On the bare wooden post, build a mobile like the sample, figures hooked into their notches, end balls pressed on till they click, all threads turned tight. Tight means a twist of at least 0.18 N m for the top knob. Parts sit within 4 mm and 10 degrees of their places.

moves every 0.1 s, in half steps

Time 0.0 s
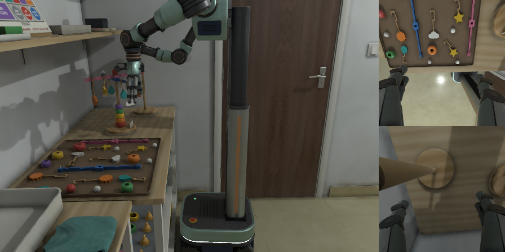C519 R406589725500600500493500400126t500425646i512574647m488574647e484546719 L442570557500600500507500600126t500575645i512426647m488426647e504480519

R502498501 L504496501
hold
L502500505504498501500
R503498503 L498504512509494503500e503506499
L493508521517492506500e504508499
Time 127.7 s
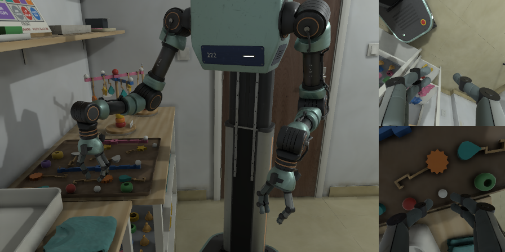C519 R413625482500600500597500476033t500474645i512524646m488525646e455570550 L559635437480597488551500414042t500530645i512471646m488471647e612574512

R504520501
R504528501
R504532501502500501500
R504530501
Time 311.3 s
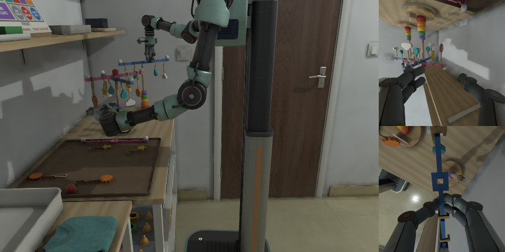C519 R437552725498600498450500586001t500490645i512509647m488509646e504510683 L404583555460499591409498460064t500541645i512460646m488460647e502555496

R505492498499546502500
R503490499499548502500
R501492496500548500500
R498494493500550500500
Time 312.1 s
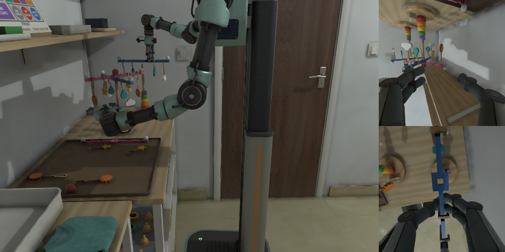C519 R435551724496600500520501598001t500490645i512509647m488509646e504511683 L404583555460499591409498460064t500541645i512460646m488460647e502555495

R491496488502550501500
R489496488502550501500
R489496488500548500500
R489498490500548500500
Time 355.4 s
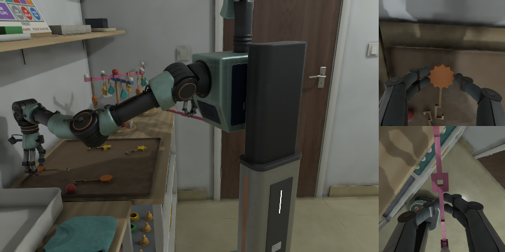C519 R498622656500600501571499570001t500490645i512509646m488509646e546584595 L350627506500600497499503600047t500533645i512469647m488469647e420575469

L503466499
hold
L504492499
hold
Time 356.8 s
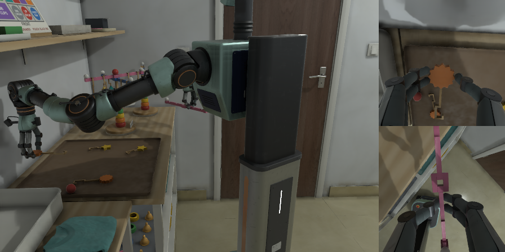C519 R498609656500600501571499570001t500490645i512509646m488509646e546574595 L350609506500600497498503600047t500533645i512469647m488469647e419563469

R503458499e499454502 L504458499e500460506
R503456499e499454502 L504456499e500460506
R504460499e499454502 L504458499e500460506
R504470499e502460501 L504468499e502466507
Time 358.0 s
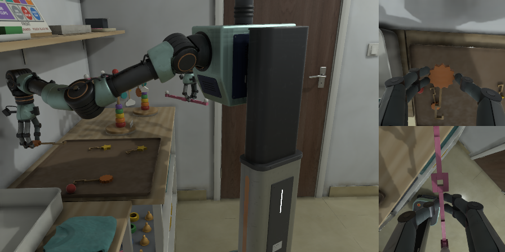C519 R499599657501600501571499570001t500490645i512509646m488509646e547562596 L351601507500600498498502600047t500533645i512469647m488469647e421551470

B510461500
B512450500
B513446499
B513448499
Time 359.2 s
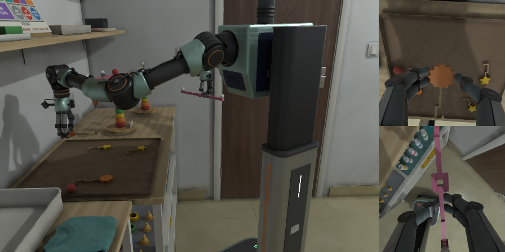C519 R523600680500600501571499570001t500490645i512509646m488509646e571562619 L375600530500600497499503600047t500533645i512469647m488469647e444551493

hold
hold
hold
hold
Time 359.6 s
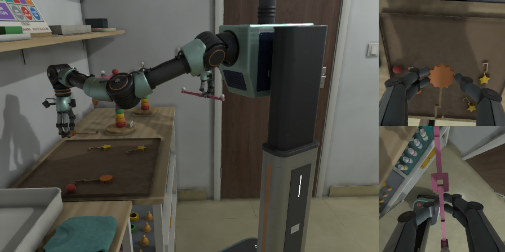C519 R523600680500600501571499570001t500490645i512509646m488509646e571562619 L375600531500600497499503600047t500533645i512469647m488469647e444551494

R498490499500490500500 L511502512503502499500
R492480499500474500500 L523506531506504496500
R480464497500452500500 L541514559513506492500
R466450494501434503500 L555520579519508490500
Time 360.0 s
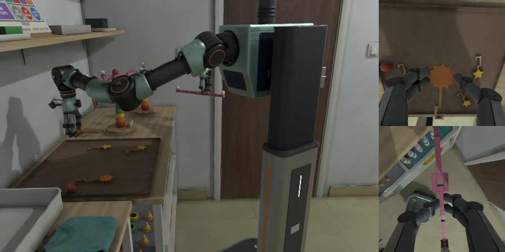C519 R520595680500600501551499586001t500490645i512509646m488509646e569559620 L381603540504600504502496600047t500533645i512469647m488469647e445554495

R456436491501422503500 L566524589520510486500
R452430485502414501500 L574522596522510485500
R455430482500414500500 L579520595523508483500
R456428480499412502500 L584518593524508481500
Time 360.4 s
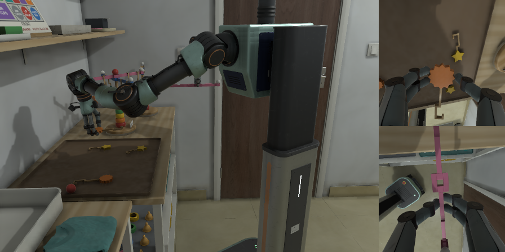C519 R509580677499600501491499600001t500490645i512509646m488509646e563547621 L396608561517597519507480598047t500533645i512469647m488469647e448561500

R459428477501414503500 L585514589522506480500
R462432474501416503500 L587510585522504478500
R469434474499416502500 L593508586523504476500
R476440479499424502500 L592506581521502476500
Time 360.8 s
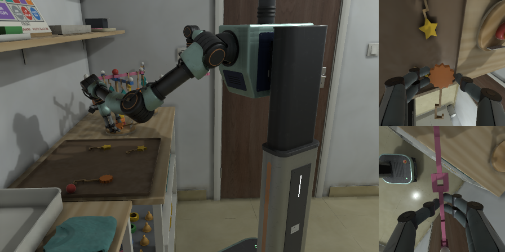C519 R500566672498600500435499576001t500490645i512509646m488509646e559534621 L415611580533588533506463593047t500533645i512469647m488469647e453569505

R484456484499444502500 L594502582520500473500
R493474489500464500500 L595500580519498471500
R500488494500482500500 L597496581519496469500
L597494581518492466500
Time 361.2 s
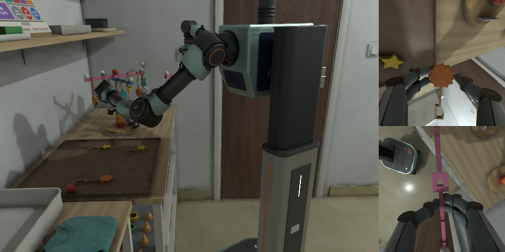C519 R498562671498600499419499559001t500490645i512509646m488509646e557527621 L435611599550573546494450586047t500533645i512469647m488469647e459576512

L595492580517490464500
L593492579514488460500
L591490585511486457500
L590490589510482455500
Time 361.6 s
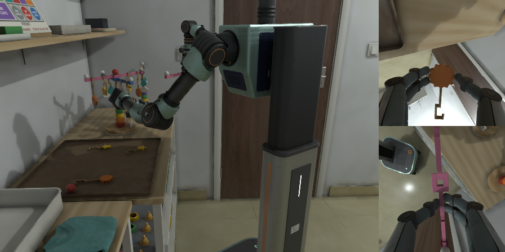C519 R498562671498600499419499559001t500490645i512509646m488509646e557527621 L455609617564551557470448580047t500533645i512469647m488469647e468583521

R505498498 L587490592508480454500
L582492592504480453500
L578492597499478453500
L578494599497478454500
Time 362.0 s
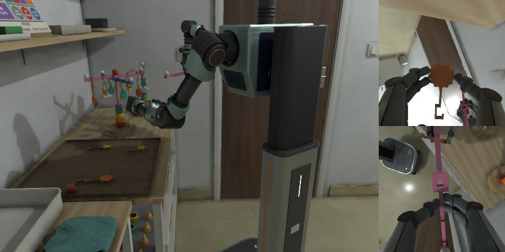C519 R498562671498600499419499559001t500490645i512509646m488509646e557527621 L472607638568526569442462572047t500533645i512469647m488469647e479587533

L578496599496480458500
L578498597494482462500
L582496599495482465500
L584492593493484470500
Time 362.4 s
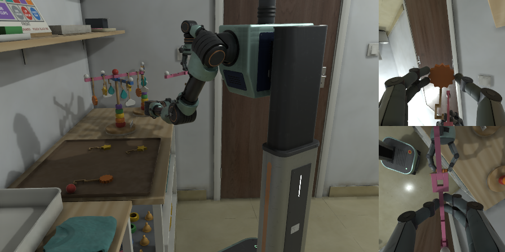C519 R498562671498600499419499559001t500490645i512509646m488509646e557527621 L489606660563510577425484564047t500533645i512469647m488469647e491587546

L592486589494488475500
L592482583497490480500
L592478577497492484500
L587474566498494489500
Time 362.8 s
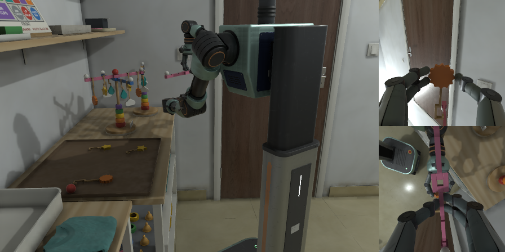C519 R498562671498600499419499559001t500490645i512509646m488509646e557527621 L508603678560503580420497560047t500533645i512469647m488469647e502582558

L568478547500498494500
L544484526501498498500
L520490509
hold
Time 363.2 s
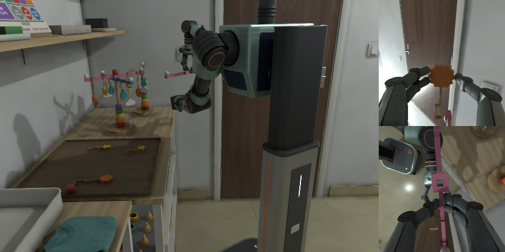C519 R498562671498600499419499559001t500490645i512509646m488509646e557527621 L515600684558502581419498558047t500533645i512469647m488469647e507579563

L501496496
hold
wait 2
R506498496
hold
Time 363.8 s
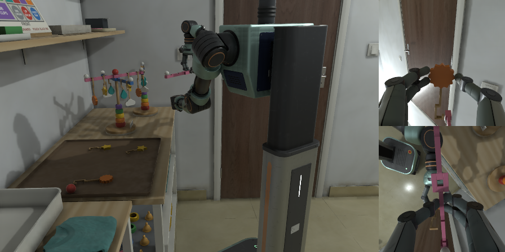C519 R499562671498600499419499559001t500490645i512509646m488509646e557528621 L516600684558502581419498559047t500533645i512469647m488469647e507579563

R506498496
hold
hold
hold
R503500497 L501496496501502498500
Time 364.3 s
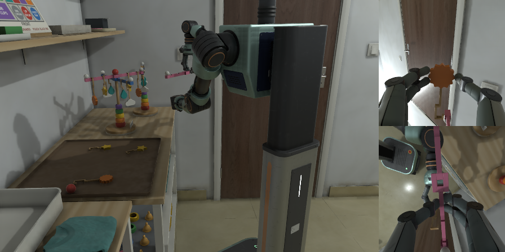C519 R499562671498600499419499559001t500490645i512509646m488509646e557528621 L515600684559502581419498559047t500533645i512469647m488469647e507579563

R503504497 L499496496499502497500
R503512497
R501518496 L500498494498502499500
R501524496
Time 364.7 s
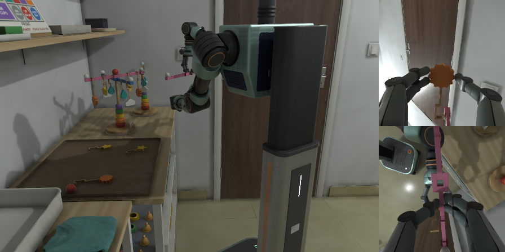C519 R499564671498600499419499559001t500490645i512509646m488509646e557530621 L515600683560502580420500560047t500533645i512469647m488469647e507579563

R502528494
R504530495
R503530497
R503524497 L499498497
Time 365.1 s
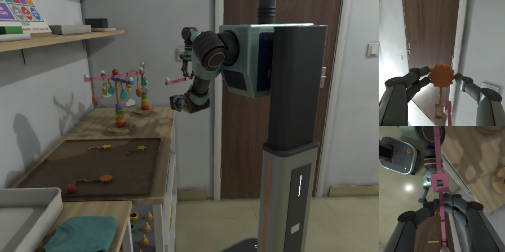C519 R499571671498600499419498559001t500490645i512509646m488509646e558535620 L515600683560502580420500560047t500533645i512469647m488469647e506579564

R506518494500502500500
R509508493 L496496499
R510502491 L495496502
R510498491 L495496502
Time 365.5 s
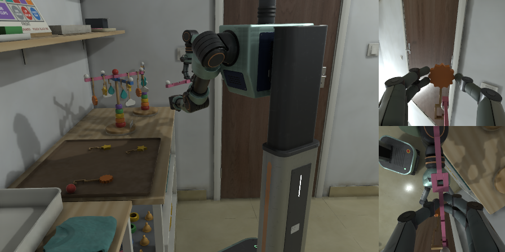C519 R500574670498600499420498560001t500490645i512509646m488509646e558539619 L514600684560502580420500560047t500533645i512469647m488469647e505577564

R510498491 L493496502
R509496493 L494498500
R508494494 L496498501
R506494496 L500502500
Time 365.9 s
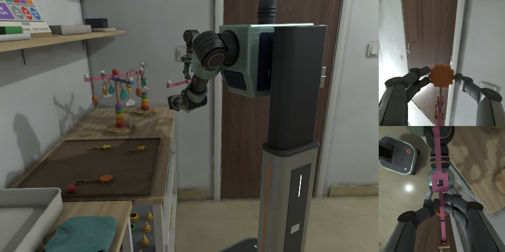C519 R501574669497600499420498560001t500490645i512509646m488509646e558541618 L512600685560502580420500560047t500533645i512469647m488469647e503576566

R504492495 L503504499
R503490497 L501504496
R503490497 L501502496
R503492497 L501502496
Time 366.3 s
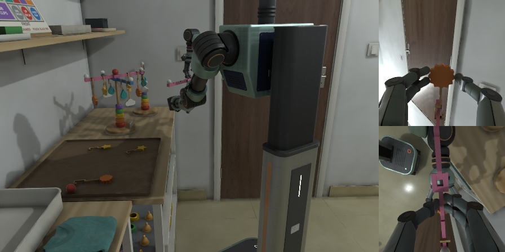C519 R501572669498600499420499560001t500490645i512509646m488509646e558541618 L512602685560502580420500560047t500533645i512469647m488469647e503575567

R503494497
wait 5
Lt500496499i500503499m500504499
Lt500499500i500501500m500501500
Lt500502500i500498500m500498500
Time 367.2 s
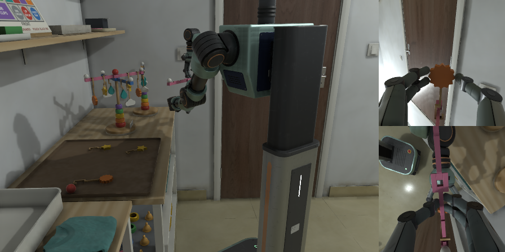C519 R501572669498600499420499560001t500490645i512508646m488509646e558541618 L512602685560502580420500560048t500534645i512469647m488469647e502574567

Lt500503500i500497500m500497500
Lt500504500i500496500m500496500
Lt500505500i500493500m500494500
hold
